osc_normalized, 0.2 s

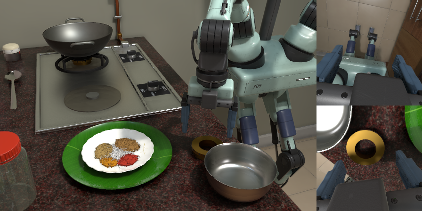R 406 -511 59, 0 0 -100, -49 -87 0, 94. L 296 -26 282, 0 0 -100, 0 -100 0, 94. Camera 979 -815 485, -83 26 -50, 30 95 0

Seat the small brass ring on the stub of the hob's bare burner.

[0.033, 0.001, 0.005, 0.000, -0.013, 0.119, -0.99, 0.000, 0.000, 0.000, 0.000, 0.000, 0.000, -1.00]
